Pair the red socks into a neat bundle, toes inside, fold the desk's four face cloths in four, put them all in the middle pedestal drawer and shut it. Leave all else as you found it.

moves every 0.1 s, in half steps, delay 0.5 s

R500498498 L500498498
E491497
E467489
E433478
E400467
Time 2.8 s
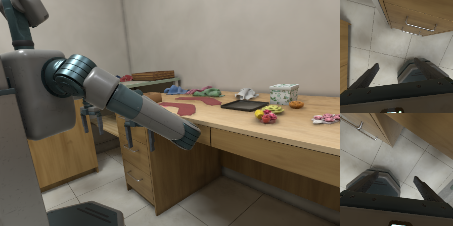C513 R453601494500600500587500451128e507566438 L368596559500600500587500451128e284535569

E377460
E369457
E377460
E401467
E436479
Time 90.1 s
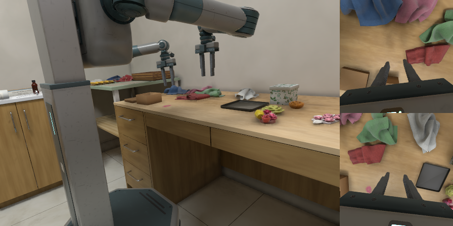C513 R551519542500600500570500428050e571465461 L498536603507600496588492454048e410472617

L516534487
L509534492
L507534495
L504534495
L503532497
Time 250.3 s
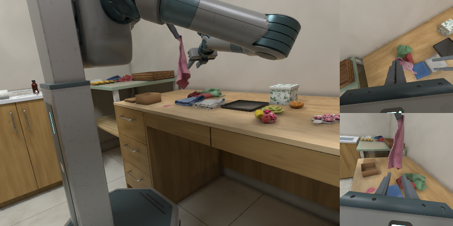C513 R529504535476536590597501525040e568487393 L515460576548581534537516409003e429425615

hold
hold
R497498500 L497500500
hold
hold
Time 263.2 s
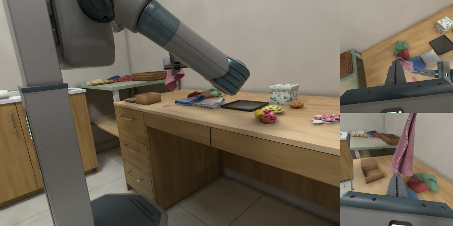C513 R503513546491541591600500510003e543512412 L501460563548581535540516410003e417425604

hold
hold
hold
hold
hold
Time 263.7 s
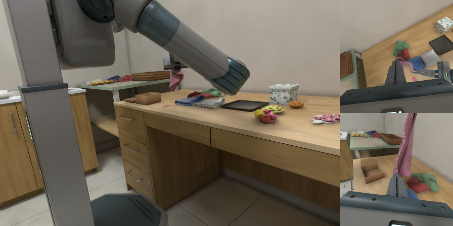C513 R503513546491541591600500510003e543512412 L501461564548581535540516410003e417425604

hold
hold
hold
hold
hold
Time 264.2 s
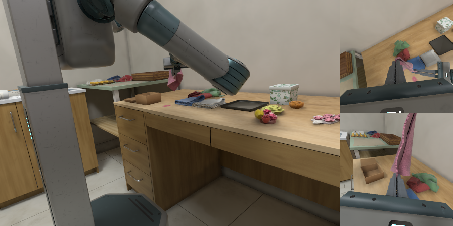C513 R503513546491541591600500510003e543512412 L501461564548581535540516410003e417425604

hold
hold
hold
hold
hold
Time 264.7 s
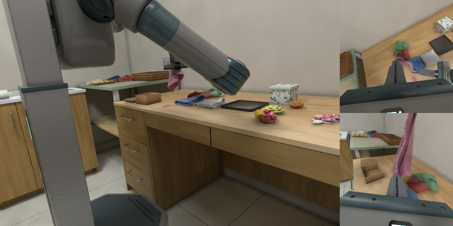C513 R503513546491541591600500510003e543512412 L501461564548581535540516410003e417425604

hold
hold
hold
hold
hold
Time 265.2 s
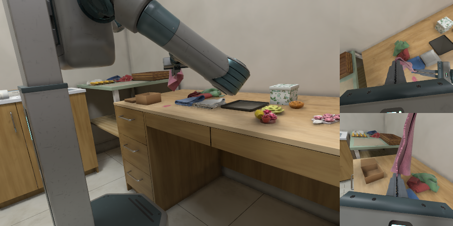C513 R503513546491541591600500510003e543512412 L501461564548581535540516410003e417425604

hold
hold
hold
hold
hold
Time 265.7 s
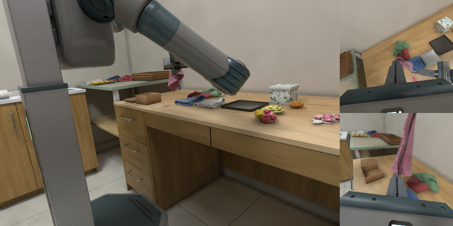C513 R503513546491541591600500510003e543512412 L501461564548581535540516410003e417425604

hold
hold
R499498494 L498498496
R507492475494496498500 L495498488493494502500e504486495
R514486452487494494500 L492500475486488504500e506472492
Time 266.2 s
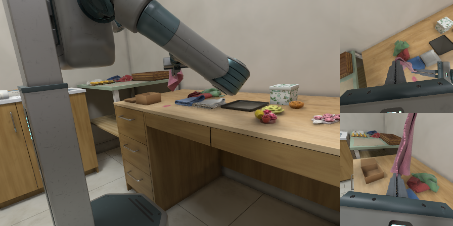C513 R503513546491541591600500510003e543512412 L501461564548581535540516410003e417425604

R520482434482490490500 L489500466481482505500e510468490
R521482427480490489500 L488500461479482506500
R523482428480488489500 L488502461479482506500
R521480430479488491500 L488502461478482505500
R521480430479488491500 L489504463478480505500
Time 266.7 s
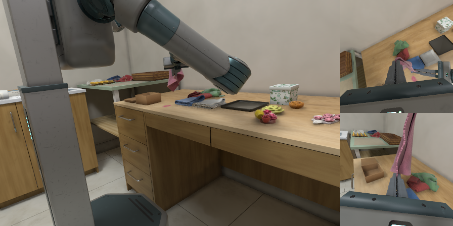C513 R504512543490543590599499511003e546509410 L501461562546582534542514410003e418423603

R520480428479490491500 L488506461478480505500
R519480430479490491500 L489506460479482506500
R520478431480488489500 L489508460479482506500
R519478433480488489500 L490510458478482505500
R519478433479488491500 L490512458478482505500
